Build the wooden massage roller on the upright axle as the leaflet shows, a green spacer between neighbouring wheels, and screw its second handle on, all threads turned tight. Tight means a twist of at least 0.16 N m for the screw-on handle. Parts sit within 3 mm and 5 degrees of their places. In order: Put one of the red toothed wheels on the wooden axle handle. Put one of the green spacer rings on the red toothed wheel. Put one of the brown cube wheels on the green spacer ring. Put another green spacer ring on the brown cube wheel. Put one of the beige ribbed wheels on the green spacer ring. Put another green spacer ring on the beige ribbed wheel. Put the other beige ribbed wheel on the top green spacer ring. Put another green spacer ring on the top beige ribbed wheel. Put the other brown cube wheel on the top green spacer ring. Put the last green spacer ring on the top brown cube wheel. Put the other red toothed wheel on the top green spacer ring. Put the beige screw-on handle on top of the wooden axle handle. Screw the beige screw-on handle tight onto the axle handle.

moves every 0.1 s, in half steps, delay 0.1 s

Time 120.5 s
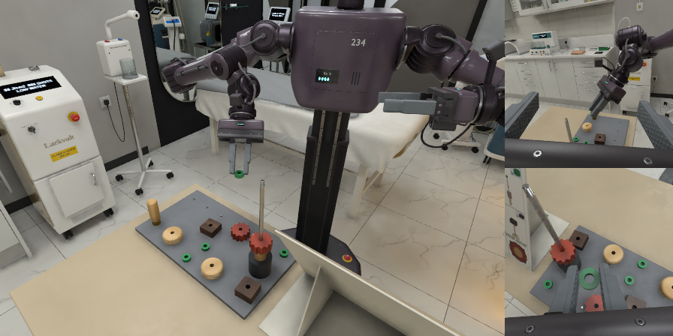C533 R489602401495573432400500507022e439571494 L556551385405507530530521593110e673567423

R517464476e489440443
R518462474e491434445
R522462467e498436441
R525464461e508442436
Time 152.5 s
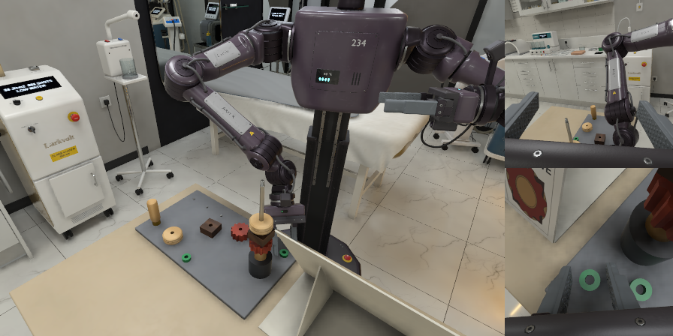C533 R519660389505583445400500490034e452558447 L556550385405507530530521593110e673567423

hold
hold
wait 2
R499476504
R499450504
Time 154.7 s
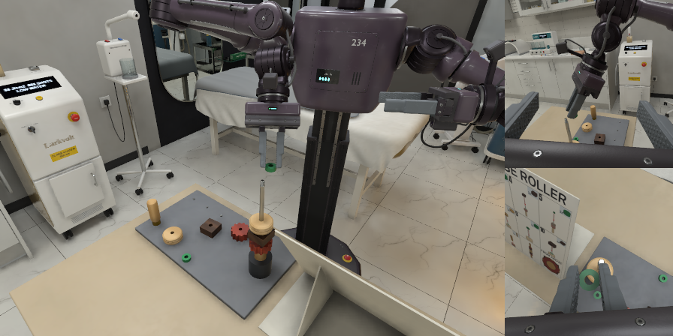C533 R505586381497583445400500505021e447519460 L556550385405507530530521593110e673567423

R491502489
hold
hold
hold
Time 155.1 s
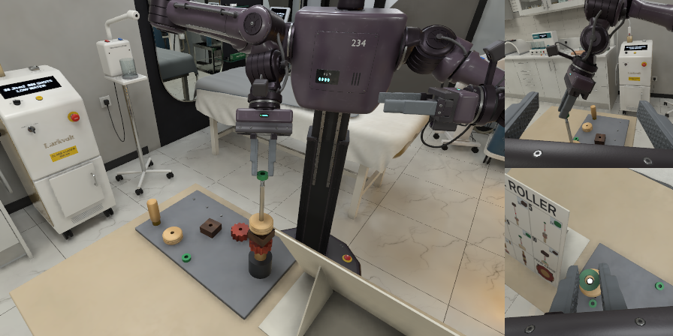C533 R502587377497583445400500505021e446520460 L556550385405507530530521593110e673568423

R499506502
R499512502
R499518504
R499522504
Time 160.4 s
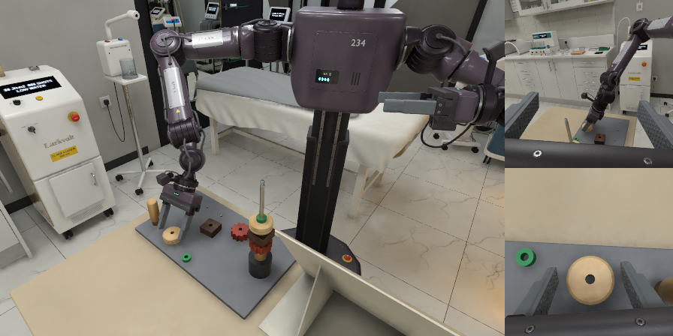C533 R439656404470583452415500552069e433549493 L556550385405507530530521593110e673568423

R501514502500498500460
R501504502500500500460
hold
R499498502500500500460
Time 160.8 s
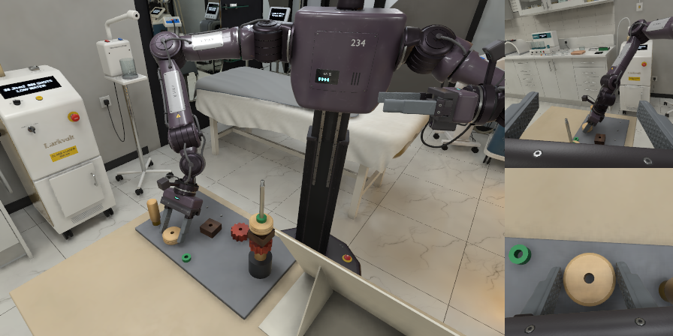C533 R439659404471583452415500552054e434550491 L556550385405507530530521593110e673568423

R499498502500500500490
R499498502499500502490
R502498501499500502490
hold
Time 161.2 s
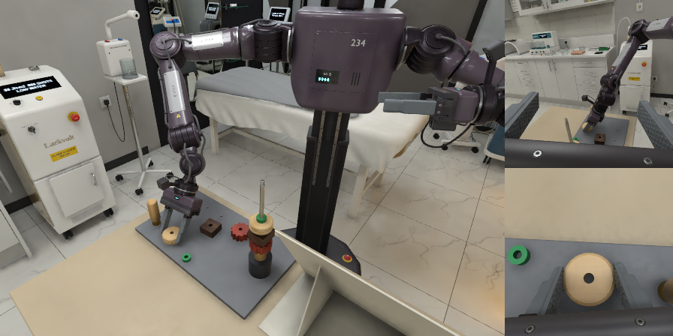C533 R439659404470583452415500552054e434551491 L556550385405507530530521593110e673568423

hold
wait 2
R506478500
R511452497
R519430491500498500500
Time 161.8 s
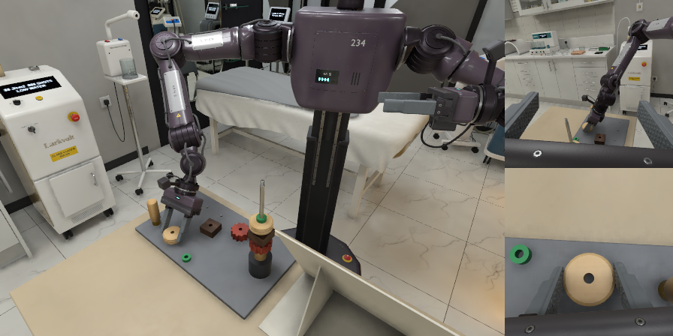C533 R440658404470583452415500552054e434550491 L556550385405507530530521593110e673568423

R530418488500496500500
R540412484500494500500
R545410481500492500500
R547410480500492500500e499478483
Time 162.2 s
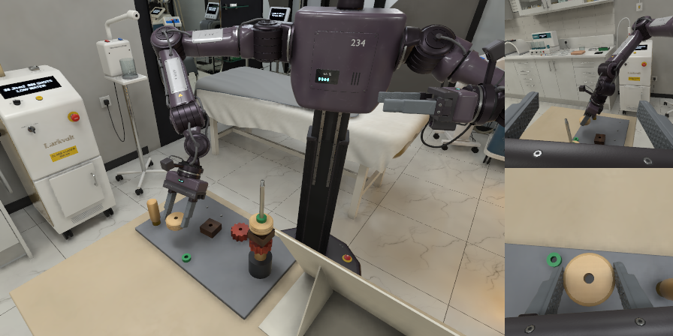C533 R446641401472582451413500549054e433547496 L556550385405507530530521593110e673568423

R551410481500494500500
R554410480500494500500
R557412481502492501500
R559414481502492501500
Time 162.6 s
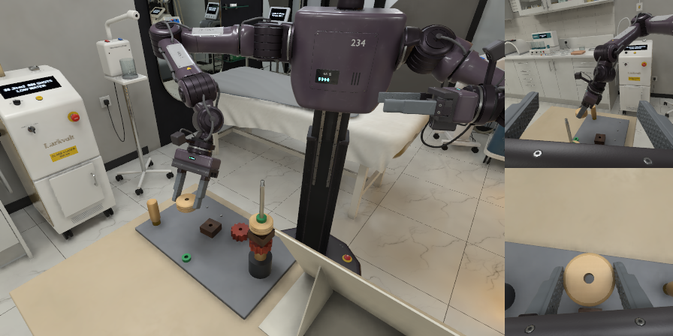C533 R457621396475582449410500544054e433542492 L556550385405507530530521593110e673568423

R561416482500492500500
R565420483500492500500
R569422484500492500500e518454436
R574426481500492500500e527434435
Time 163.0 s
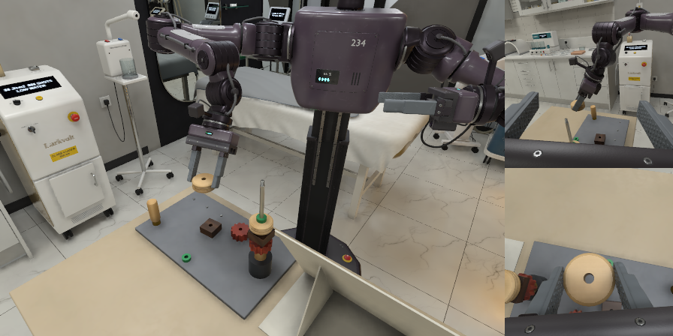C533 R470602392478582448408500539054e435536482 L556550385405507530530521593110e673568423

R576432480500492500500e536420438
R584444476500492500500e550412435
R585456470501494498500e562412436
R574478467500494500500e559440440
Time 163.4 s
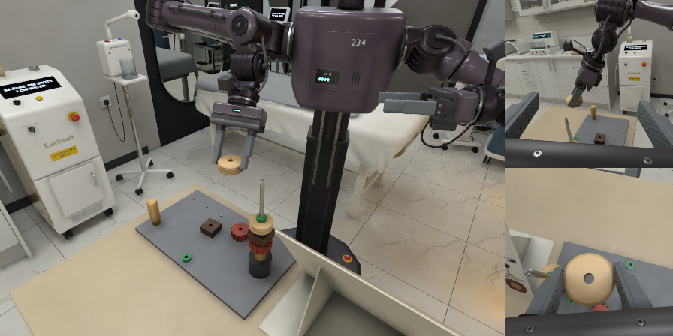C533 R487588387481582446406500533054e443519468 L556550385405507530530521593110e673567423

R560498465500494500500
R542508470
R522508479
R508504492
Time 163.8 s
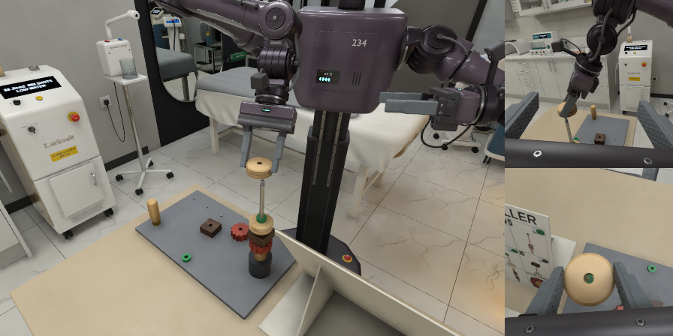C533 R501586379483583446405500530054e453511456 L556551385405507530530521593110e673567423

R502498501
hold
hold
hold
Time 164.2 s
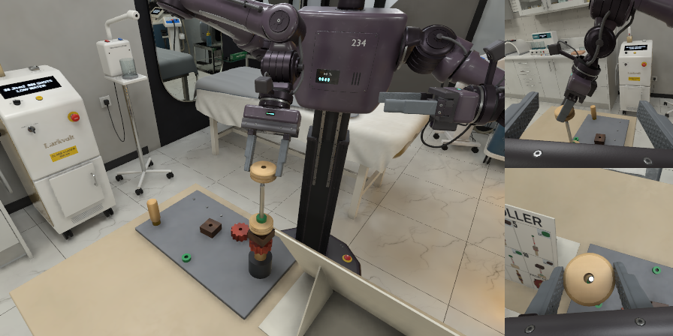C533 R502586378483583446405500530054e454511454 L556550385405507530530521593110e673567423

hold
R497500503
R495500503
hold
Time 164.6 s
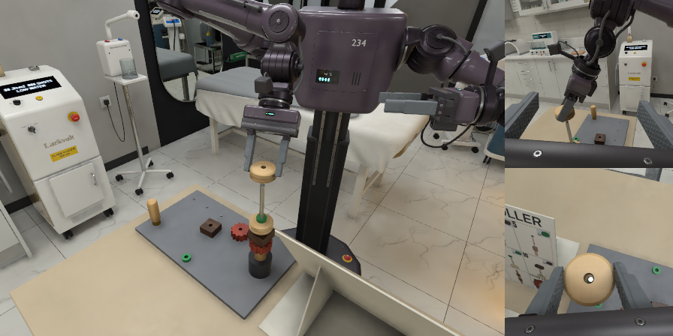C533 R502587378483583446404500530054e454511454 L556551385405507530530521593110e673567423

hold
hold
R499504502
R499510502
R499518502
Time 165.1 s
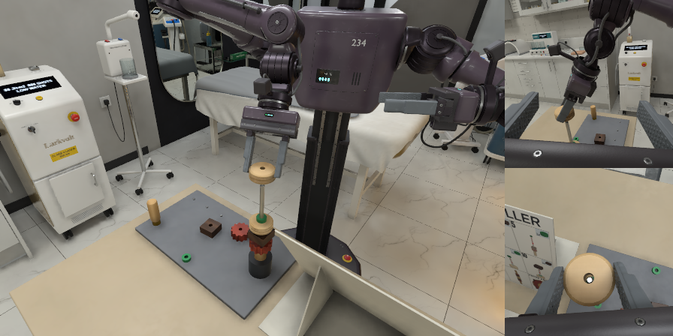C533 R502587377483583446405500530054e454511454 L556550385405507530530521593110e673567423

R499524504
R499532504
R499540504
R499556502e503522482
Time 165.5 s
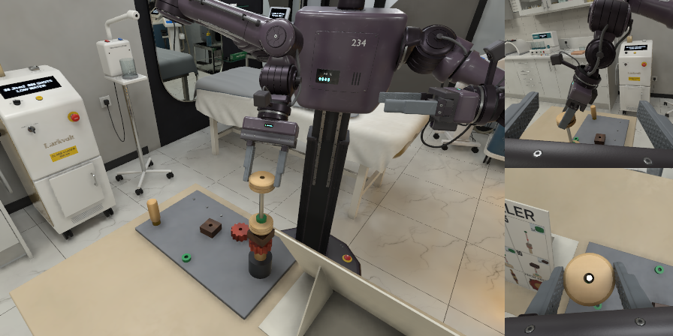C533 R501594377483583446405500530054e454514453 L556550385405507530530521593110e673567423

R499570502e504528478
R499568504e502532480
R501558504e501530484
R499542504e501522488
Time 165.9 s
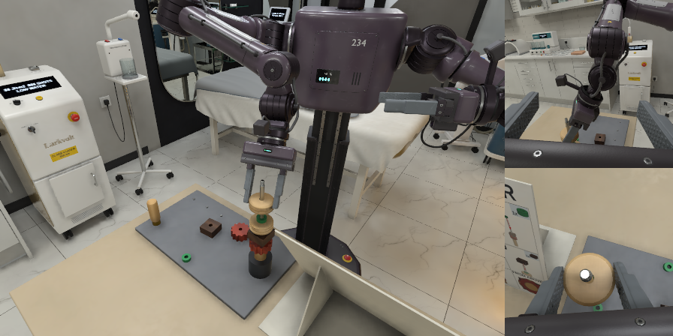C533 R501608377483583446405500530054e454520449 L556550385405507530530521593110e673567423

R499528504500500500512
R499514504
R499504502
hold
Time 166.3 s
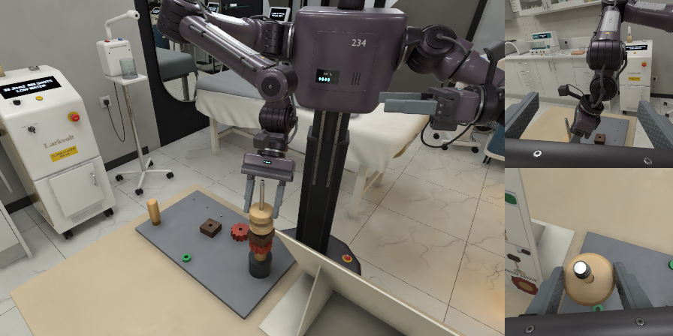C533 R502614377483583446405500530054e455523447 L556550385405507530530521593110e673567423

hold
hold
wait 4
R499498504
hold
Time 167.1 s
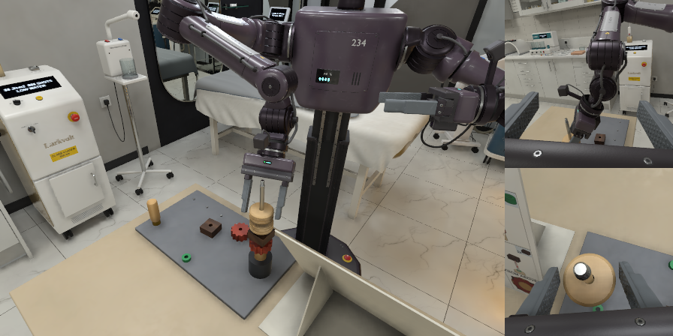C533 R502614377483583446405500530066e455523447 L556550385405507530530521593110e673567423

hold
R507494525500498500500
R514494547500496500472
R517512565500494500500
R515538571500492500500
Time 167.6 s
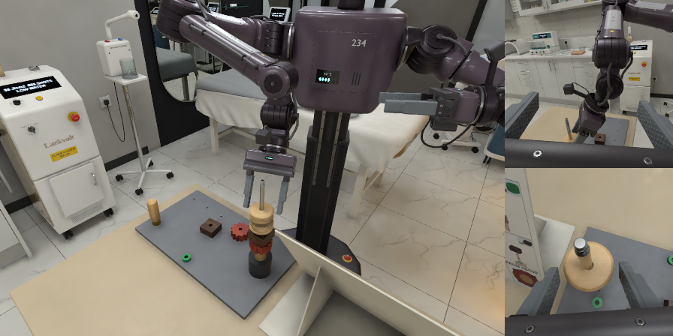C533 R503613382484583446404500528066e454523448 L556551385405507530530521593110e673567423

R509570555500492500500e493536494
R503594532502490499500e494546492
R498604514502490499500e486568498
R495602503501490498500e473588513
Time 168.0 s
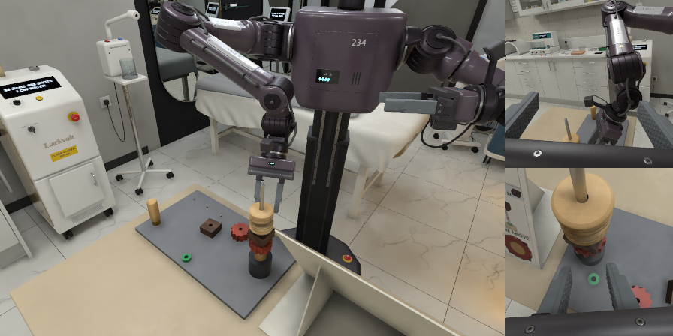C533 R506628394488583446402500522038e452530447 L556550385405507530530521593110e673568423

R494590498500490500500e481580517
R493572494500492500500e489564516
R496552493e490548512
R498534493e497528503
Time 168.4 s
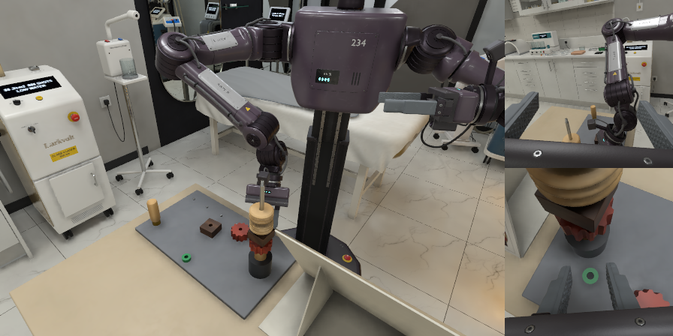C533 R505648393491584446401499515038e448546450 L556550385405507530530521593110e673567423

R501516496498498499500e501510498
Re501502498
hold
R499498502
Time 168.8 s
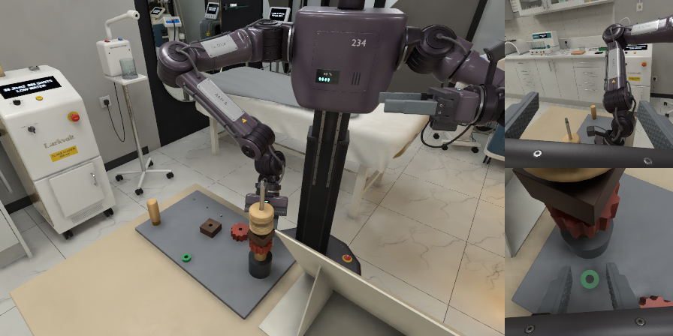C533 R505653392492583445401500514038e448550451 L556551385405507530530521593110e673567423

R499502502
R500512500
R500522500
R500526500
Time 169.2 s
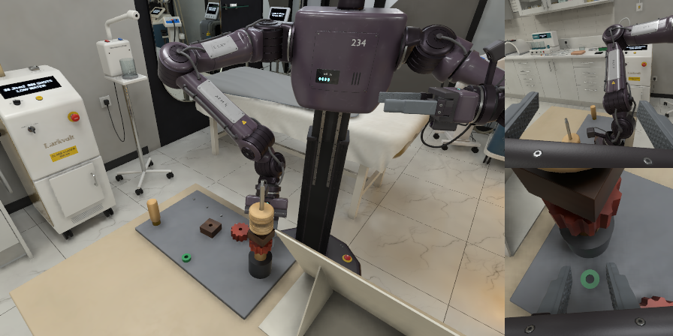C533 R505655392492583445401500514038e449551450 L556550385405507530530521593110e673567423

R499524502500500500462e499522502
R499514504
R499506502
hold
